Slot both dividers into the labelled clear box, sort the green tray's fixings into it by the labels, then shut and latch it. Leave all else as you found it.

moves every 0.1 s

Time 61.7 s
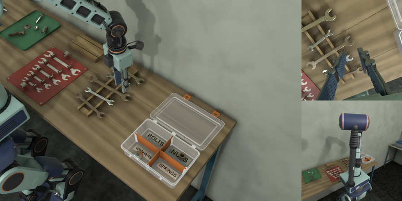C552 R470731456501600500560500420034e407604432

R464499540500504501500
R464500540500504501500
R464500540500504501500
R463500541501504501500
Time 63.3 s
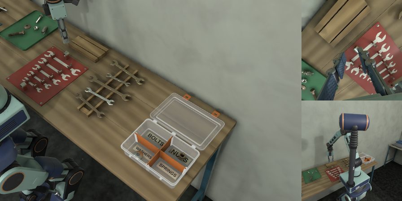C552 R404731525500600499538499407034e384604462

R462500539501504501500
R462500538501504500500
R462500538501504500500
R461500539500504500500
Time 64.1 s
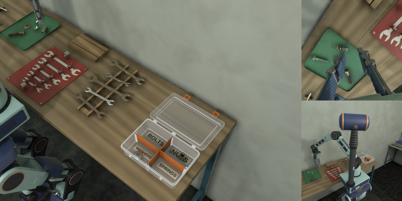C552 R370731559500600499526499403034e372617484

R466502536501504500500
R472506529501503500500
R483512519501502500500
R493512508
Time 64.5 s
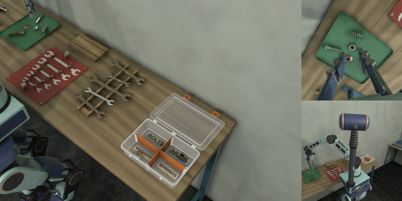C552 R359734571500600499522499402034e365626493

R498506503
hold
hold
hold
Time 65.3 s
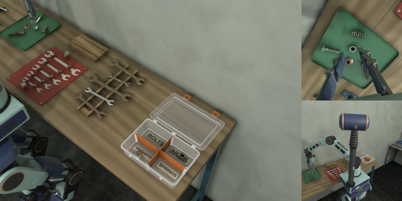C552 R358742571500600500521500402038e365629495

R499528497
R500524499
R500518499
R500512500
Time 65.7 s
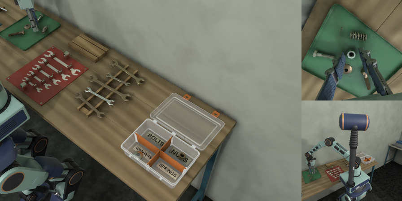C552 R358753570500600500521500402038e365634498

R499506500
hold
hold
hold
R500500500500500500462
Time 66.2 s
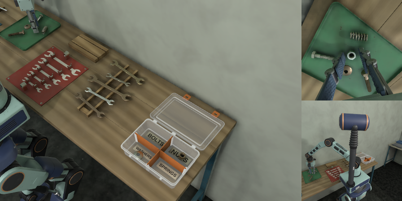C552 R357754570500600500521500402038e364635499

hold
hold
hold
hold
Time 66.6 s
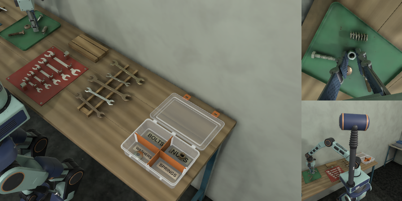C552 R357754570500600500521500402021e364635499

hold
hold
hold
R501487499e505492495
R503475497
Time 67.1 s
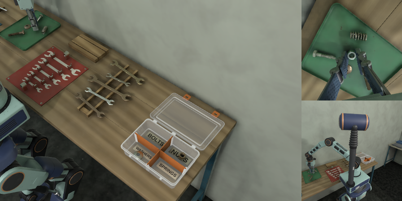C552 R358751570500600500521500402021e365633498

R510466489500499500500
R518464480500498500500
R527467471500497501500
R532474465499496501500
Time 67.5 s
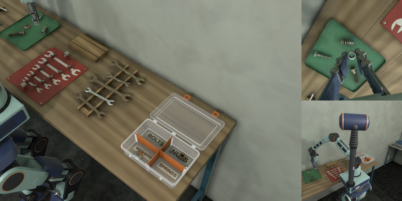C552 R367737560499600501525501403021e370621488

R535481463499496500500
R536484462499495500500
R538489461499495500500
R539493461499496500500
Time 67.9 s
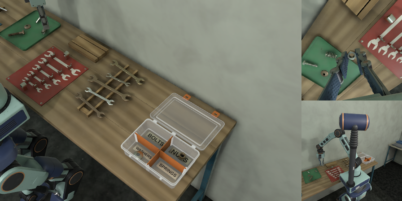C552 R383731543499600501532501405021e376610475

R539497462499496500500
R540499462499496500500
R540500462499496499500
R540500462499496499500
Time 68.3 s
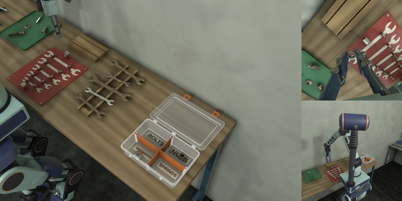C552 R400730527500600501537501407021e382604464

R539500462500496500500
R539500462500496500500
R540500462499496500500
R539499462499496500500
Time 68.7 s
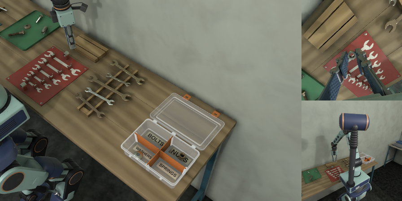C552 R415730512499600501542501409021e387601455

R539500461499496500500
R539500460500495499500
R538500460500495499500
R538500461499496499500
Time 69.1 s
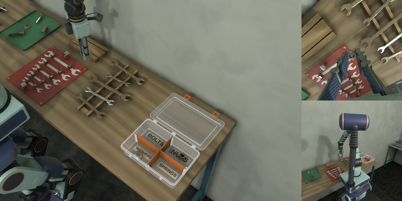C552 R434730493499600501549501413021e391600447

R538500460499496500500
R537500459500496500500
R537500458500496500500e514502482
R536500459499496499500e515503483
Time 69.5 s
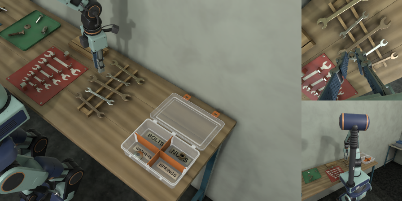C552 R450730476499600501554501416021e397601440

R535500459499496499500
R535500458500496500500
R535500457500496500500
R535500457499496499500
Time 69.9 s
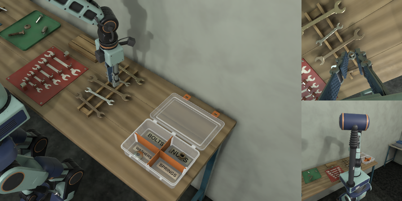C552 R465730457499600501560501420021e404603433

R534500457499495499500
R534500457500495499500
R533501456500496500500
R533500456500496500500
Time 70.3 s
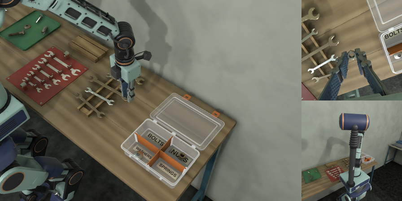C552 R480730438499600501565501424021e412607426

R534500457499496500500
R534500456499496499500
R533500456500496499500
R533500456500496499500
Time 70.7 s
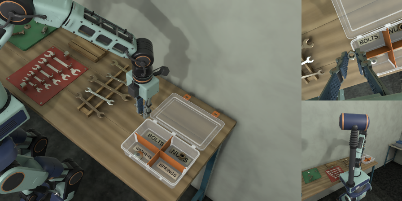C552 R493730422499600501569501428021e420613418

R534501457500496499500
R534501459499496499500
R535501458499496499500
R536501459500496500500
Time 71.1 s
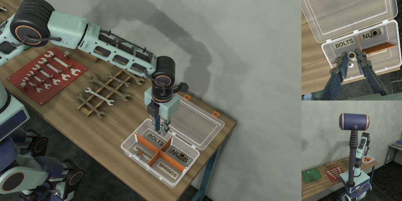C552 R510731401499600500574501433021e430624409

R535501461500496500500
R532503465500496499500
R522508476
R512513487499499499500
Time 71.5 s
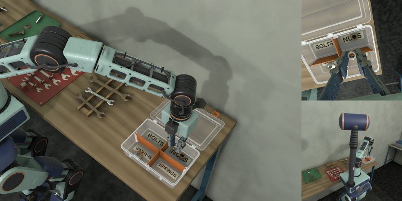C552 R521733388499600501577502436021e439639402

R506509495
hold
hold
hold
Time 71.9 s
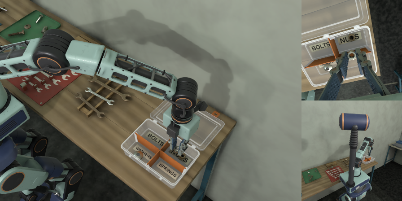C552 R522735388499600500577501436021e440642402

R500509501500500499500
R499520501
R499528501
R500530500
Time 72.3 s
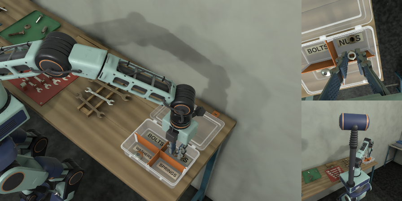C552 R522744388500600500577500436021e441644402

R500528500
R500524500
R500517500
R500511500
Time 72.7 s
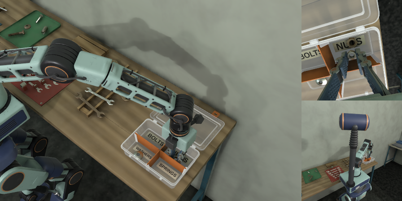C552 R522752388500600500577500436021e443649401

R500505500
R500502500
hold
hold
R500500500500500500510
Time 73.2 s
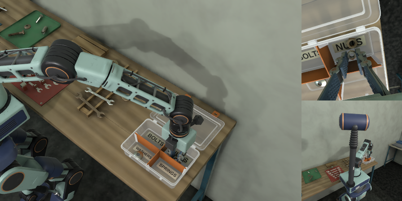C552 R522754388500600500577500436021e443649401

R500500500500500500508
hold
hold
R500493500
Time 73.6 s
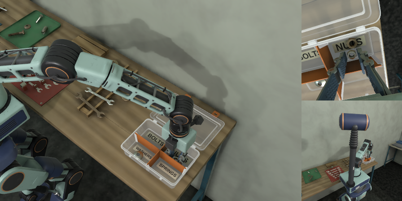C552 R522754388500600500577500436029e443649401

R500482500
R500468500
R500456500
R493455507
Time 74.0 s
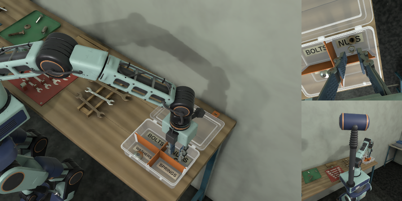C552 R522741388501600500577500436029e440643402

R483462518
R474475530
R467490537
R464499540e477468514
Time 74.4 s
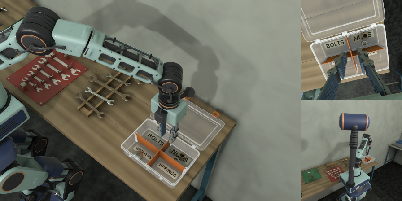C552 R512730399501600500577499436029e431626408

R464501541
R465501541500499501500
R466501544
R467500543
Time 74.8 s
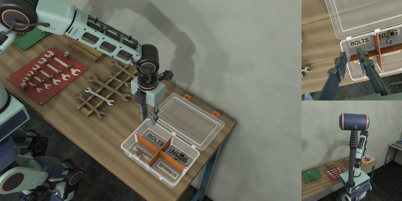C552 R496731417501600500578499437029e422615415

R467499543
R468499543
R467500544
R467500543
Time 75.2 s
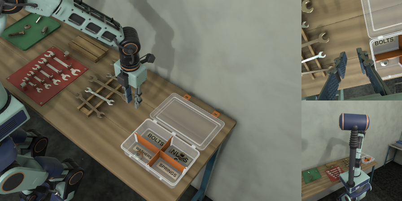C552 R482731436500600499578499437029e413608423

R467500543
R467500543
R466500544
R467500543
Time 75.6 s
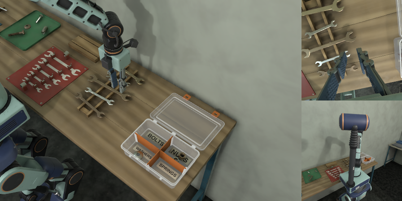C552 R467731455500600499578499437029e406603431

R466500543501499500500
R466500542
R465499542
R464500542
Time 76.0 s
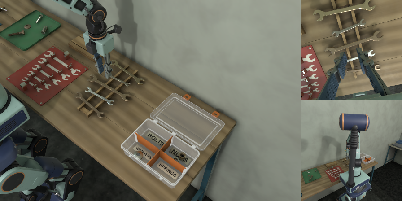C552 R452731473501600500578499438029e399601437

R464500541
R463500541
R463500540
R462500540
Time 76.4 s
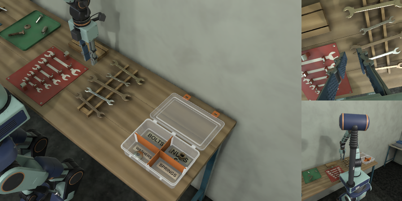C552 R436731491501600500578499438029e394600444

R462500540e494501514
R462500539
R461500538
R461500538500499501500
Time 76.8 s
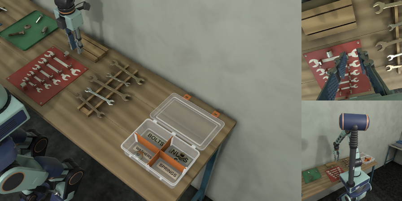C552 R419731508501600500578499438029e390601451

R460500539
R460501538
R459500537
R459500537
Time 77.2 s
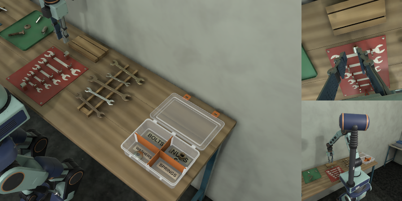C552 R402731524500600499579499438029e386604460

R460500537
R459500536
R459500537
R460500536
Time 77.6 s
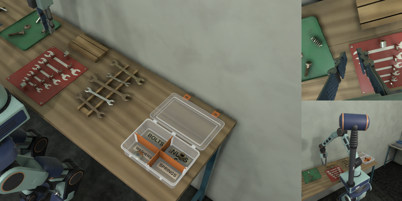C552 R384730540500600499579499438029e381608471

R460501536501499500500
R460501537
R460501538
R461501538e487522526
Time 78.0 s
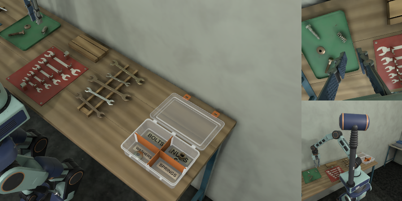C552 R366731556500600499579499439029e374616482

R462501538
R464502538
R465503537
R473506530
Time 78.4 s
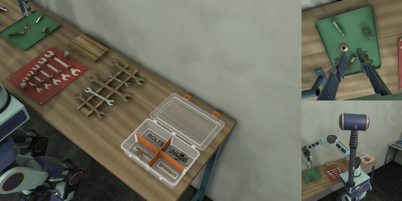C552 R350731572500600499579499439029e366628494

R483512519
R492512509
hold
R500501500
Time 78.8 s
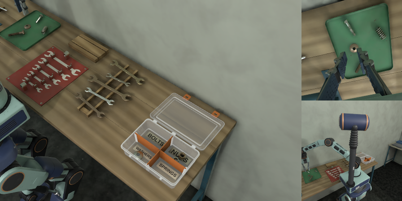C552 R345735578500600499579500439029e363634498

hold
hold
R500509497500500500520
R500520494
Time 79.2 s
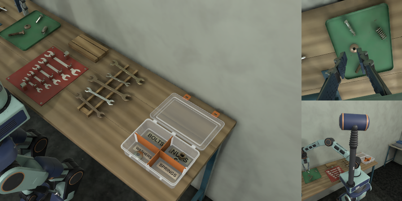C552 R345737577500600500579500439030e363634498

R499528493
R499530494
R500529495
R500525497
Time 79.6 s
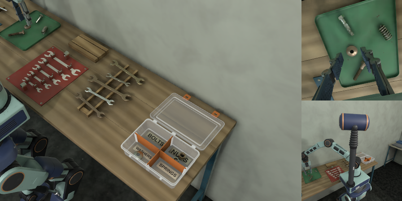C552 R345749575500600500579500439049e363637500

R500519499
R500512501
R500506500
hold
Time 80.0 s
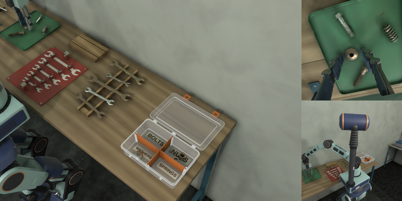C552 R345755574500600500579500439049e363640502

hold
R500502500500500500490
R500501500500500500490
R500501500500500500490
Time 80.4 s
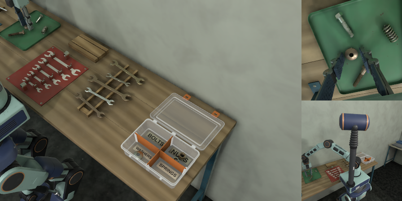C552 R345755574500600500579500439044e363640502

R500501500500500500460
hold
hold
hold
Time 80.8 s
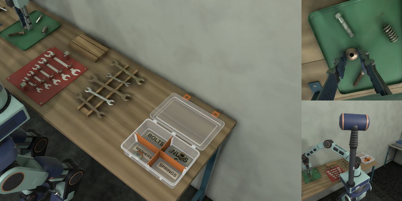C552 R345755574500600500579500439032e363640502

hold
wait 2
R501489500
R503476498
R510465489
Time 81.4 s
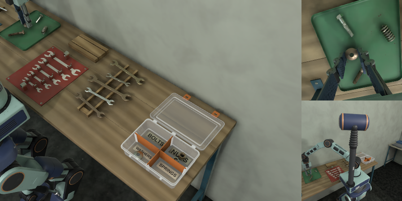C552 R346750574500600500579500439032e364636500

R517464478
R524468470
R529475464
R534480462e520469469
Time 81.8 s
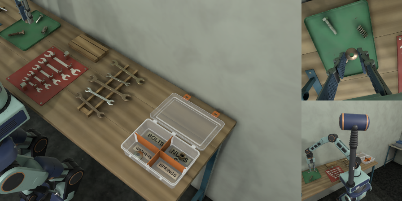C552 R355736562500600501579501439032e369621488

R537483461
R539489463
R541493464
R542497465499501500500
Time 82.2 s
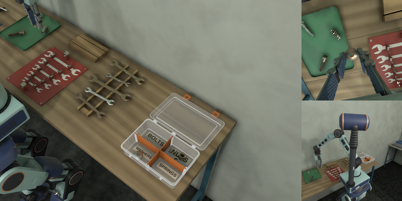C552 R372731546500600501579501439032e377610475

R544499465
R544500466
R543500467
R543500466
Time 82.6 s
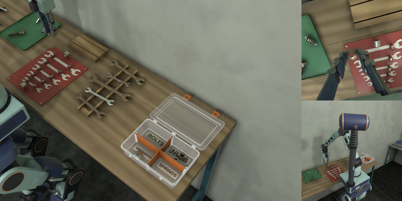C552 R389731533499600501579501438032e383605464

R543500465
R542500464
R541500464
R540500463
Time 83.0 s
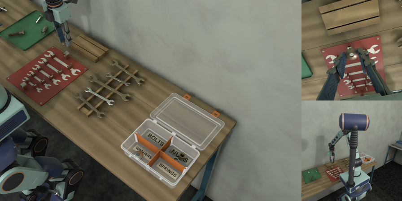C552 R409731515500600501579501438032e388602455

R540499461
R538500459
R536500460
R535500458499501499500
